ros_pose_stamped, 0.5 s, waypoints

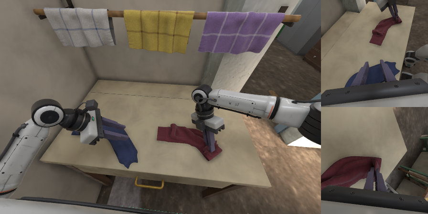R 389 -194 809, -41 -31 -86, -68 -53 51, 6. L 389 192 878, 28 -50 -82, -87 -49 0, 44. Base. Head 6 49. Camera 148 8 1337, 66 7 -75, 10 -100 0
right_pose: {position: {x: 0.3888, y: -0.1939, z: 0.8092}, orientation: {x: 0.865, y: -0.425, z: -0.119, w: 0.238}}
right_gripper: {position: 0.0061}
left_pose: {position: {x: 0.3889, y: 0.1919, z: 0.8781}, orientation: {x: 0.824, y: -0.480, z: 0.260, w: 0.151}}
left_gripper: {position: 0.0436}
base: {forward: 0.0000, left: 0.0000, turn_left: 0.000}
head: {pan: 0.099, tilt: 0.850}

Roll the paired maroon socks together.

right_pose: {position: {x: 0.3909, y: -0.1925, z: 0.8050}, orientation: {x: 0.863, y: -0.425, z: -0.121, w: 0.246}}
right_gripper: {position: 0.0070}
left_pose: {position: {x: 0.3888, y: 0.1918, z: 0.8780}, orientation: {x: 0.826, y: -0.478, z: 0.259, w: 0.150}}
